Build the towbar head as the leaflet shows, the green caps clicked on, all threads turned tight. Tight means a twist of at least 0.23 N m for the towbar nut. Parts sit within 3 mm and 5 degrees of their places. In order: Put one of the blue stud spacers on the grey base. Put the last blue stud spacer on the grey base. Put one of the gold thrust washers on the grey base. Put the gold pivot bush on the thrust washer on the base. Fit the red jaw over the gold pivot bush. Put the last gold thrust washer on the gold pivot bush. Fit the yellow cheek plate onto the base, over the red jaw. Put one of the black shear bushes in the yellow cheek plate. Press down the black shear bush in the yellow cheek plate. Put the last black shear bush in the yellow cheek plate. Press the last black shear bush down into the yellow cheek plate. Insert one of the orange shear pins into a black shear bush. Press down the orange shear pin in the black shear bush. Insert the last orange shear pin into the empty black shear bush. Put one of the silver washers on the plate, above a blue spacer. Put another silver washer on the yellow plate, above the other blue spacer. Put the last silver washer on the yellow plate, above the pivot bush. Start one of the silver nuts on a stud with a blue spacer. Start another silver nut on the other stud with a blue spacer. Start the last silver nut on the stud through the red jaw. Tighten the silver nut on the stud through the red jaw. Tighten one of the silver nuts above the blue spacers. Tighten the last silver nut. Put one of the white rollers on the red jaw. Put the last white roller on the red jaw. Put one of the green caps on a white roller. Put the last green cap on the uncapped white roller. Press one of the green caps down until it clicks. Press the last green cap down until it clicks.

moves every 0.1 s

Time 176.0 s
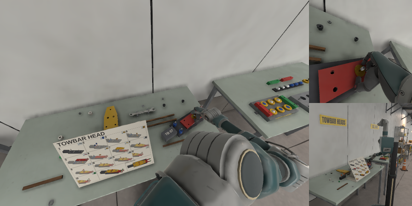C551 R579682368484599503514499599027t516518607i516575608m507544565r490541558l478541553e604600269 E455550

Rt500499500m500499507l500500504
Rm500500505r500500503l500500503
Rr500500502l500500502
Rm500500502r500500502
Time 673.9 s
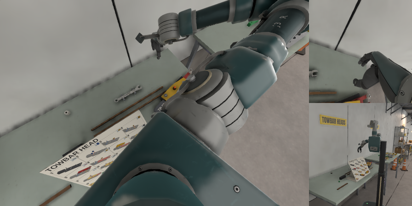C570 R510616368500600500475500597050t515514624i523580626m507579625r490540566l479540559e590533327 E451569

R554506496500512500500
R554506494500513500500
R554506493500514500500
R553506491500514499500e511481473
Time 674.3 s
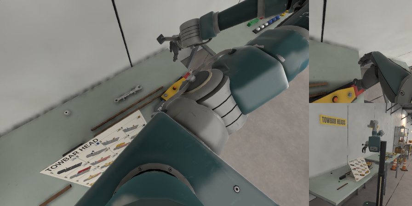C570 R533619367499600500494500600050t515514624i523580626m507579625r490540566l479540559e594519314 E451569

R553506489500514499500
R553506488500513500500
R553506487500514500500
R551506486500514499500
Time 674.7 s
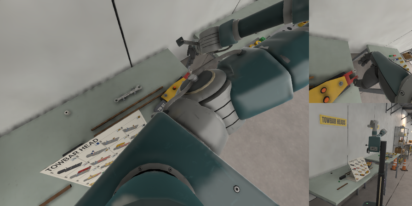C570 R556622363499600500514500599050t515514624i523580626m507579625r490540566l479540559e598513303 E451569

R550506485500513499500
R544505486500511499500
R534504488500509500500
R520502492500506500500
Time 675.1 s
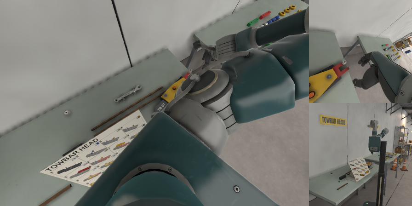C570 R574625357499600500530500595050t515514624i523580626m507579625r490540566l479540559e601511294 E451569

R507500497
hold
R498500500
hold
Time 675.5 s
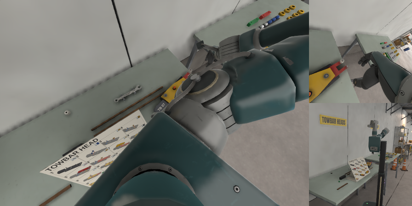C570 R577625357499600500532500595050t515514624i523580626m507579625r490540566l479540559e601511293 E451569

B501502505
B504508517
B509515533
R495499499500500499500 B513523548
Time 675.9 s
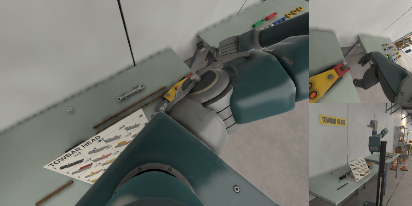C570 R576625356499600500532500595050t515514624i523580626m507579625r490540566l479540559e599511293 E451569

R494499500 B515528559
B516533568
B517535573
B517535574
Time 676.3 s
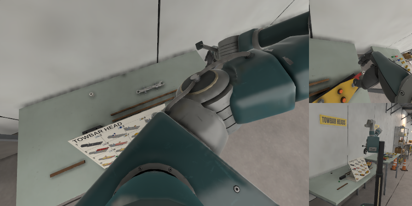C570 R576625356500600500532500595050t515514624i523580626m507579625r490540566l479540559e601511293 E451569

B517533571
B516531565
B514526556
B510520544
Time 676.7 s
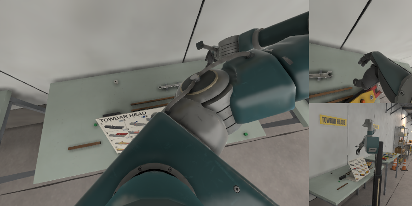C570 R577625357500600500532500595051t515514624i523580626m507579625r490540566l479540559e602511293 E451569

B507513529
B503507513
hold
hold
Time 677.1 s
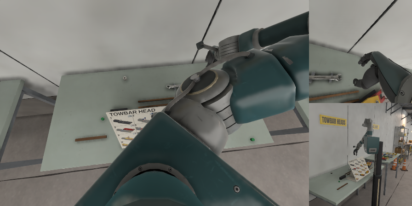C570 R577625357500600500532500595051t515514624i523580626m507579625r490540566l479540559e602511294 E451569

hold
hold
hold
Re502504499
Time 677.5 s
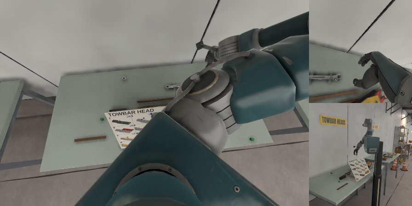C570 R576625357500600500532500595051t515514624i523580626m507579625r490540566l479540559e601511293 E451569

Re508511492
Re513517486
R500500499e515521483
Re514523483
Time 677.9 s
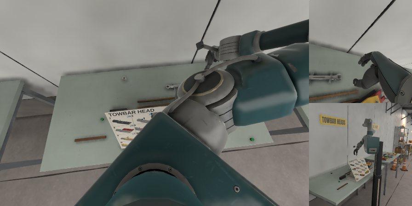C570 R577625357500600500532500595051t515514624i523580626m507579625r490540566l479540559e605517288 E451569

Re513525483
Re512526483
Re511528483
Re510530483
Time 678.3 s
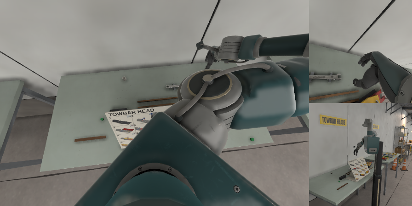C570 R576625357500600500532500595051t515514624i523580626m507579625r490540566l479540559e611527280 E451569

R499500499e509532482
Re508532482
Re506534483
Re504535485
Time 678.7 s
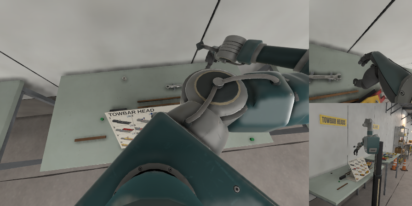C569 R577625357500600501532499595051t515514624i523580626m507579625r490540566l479540559e614541272 E451569

Re502537486
R497489500499501500500
R496472501499503500500e499479504
R491457505500504499500e499465509
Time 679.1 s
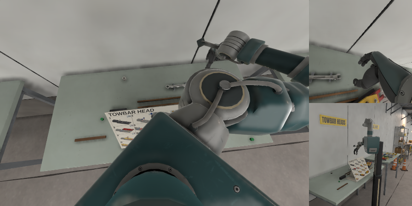C569 R576620357500600500533500594051t515514624i523580626m507579625r490540566l479540559e614546268 E451569

R485450509500504500500e497474513
R477452515500505500500e498486523
R469459521500505500500e496494540
R461471528500505500500e493499555
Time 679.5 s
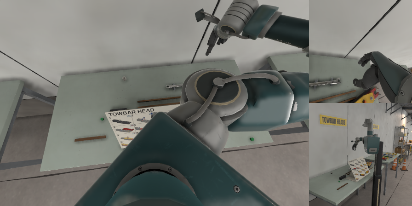C569 R568600363500600500540500592051t515514624i523580626m507579625r490540566l479540559e613538278 E451569

R456482532500505500500e488504564
R453492533500504500500e481508568
R452498533501504499500e476511567
R451504531501505499500e472514564
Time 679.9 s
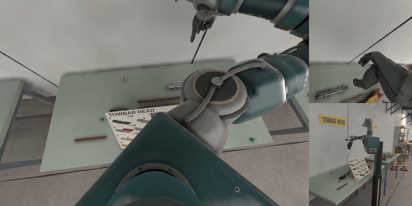C570 R549595376500600500546500589051t515514624i523580626m507579625r490540566l479540559e606541305 E451569

R451507529501505500500
R449509526500505500500
R448509522500505500500
R446509516501504500500
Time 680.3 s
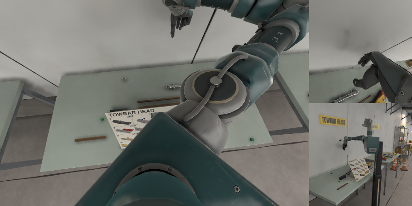C570 R528599387500600499552501585051t515514624i523580626m507579625r490540566l479540559e590547329 E451569

R445509511501504500500
R444510504500505500500
R444509499500505500500
R445509494501504500500e451513525
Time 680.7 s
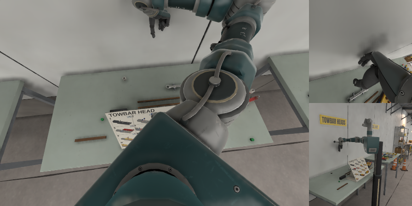C570 R505603390500600499558500581051t515514624i523580626m507579625r490540566l479540559e570555344 E451569

R446509489501504501500
R447508483501505501500
R447509479500505500500
R448513477500504500500e448502511
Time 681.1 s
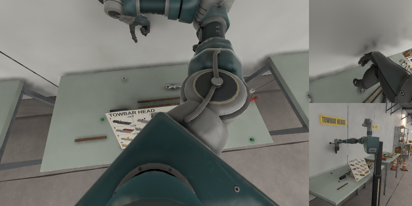C570 R483607385500600500564500577051t515514624i523580626m507579625r490540566l479540559e549560352 E451569

R451517476500504500500e449496508
R455522478501505500500e453497504
R459530479500505500500e453496501
R464538482500505501500e455497498
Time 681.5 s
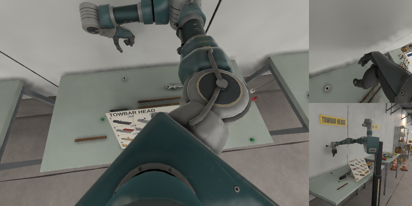C570 R463617376501600500569500573051t515514624i523580626m507579625r490540566l479540559e528558354 E451569

R469543484500504501500e460505496
R475548487500504500500
R481552489500505500500
R485553491500505501500
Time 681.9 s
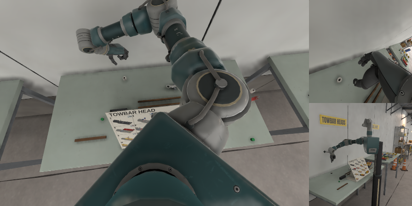C570 R452636371501600500574500567051t515514624i523580626m507579625r490540566l479540559e512564351 E451569

R489554492500504501500
R493554494501504500500
R496554496501504500500
R498548497500504500500
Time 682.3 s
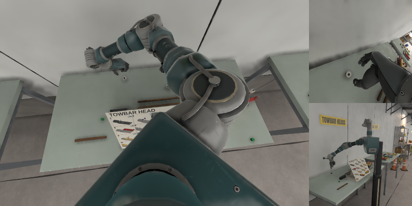C570 R448660369500600500578500563051t515514624i523580626m507579625r490540566l479540559e503576345 E451569

R499538498500503500500
R500522498
R500508498
hold
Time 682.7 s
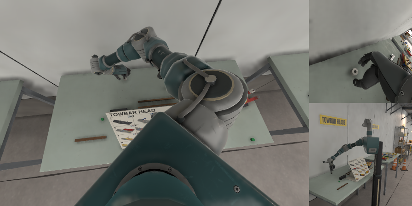C570 R448671369501600500580500560051t515514624i523580626m507579625r490540566l479540559e499583341 E451569

hold
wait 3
R502499499
hold
hold
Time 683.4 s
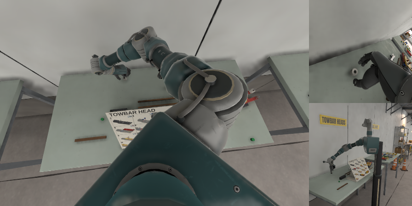C570 R448671369500600500580500560051t515514624i523580626m507579625r490540566l479540559e500582342 E451569

hold
R499507500t500505500i500496500m500496500
R499514502t500506500i500495500m500495500
R499516501i500495500
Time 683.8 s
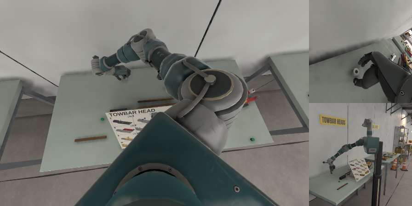C570 R448674369501600500580500561044t515517624i523577626m507576625r490540566l479540559e498584340 E451569

R500512500t500504500i500494500m500495500
R500508498t500504500i500494500m500495500
R501504499i500494500m500495500
Rt500504500i500494500m500495500
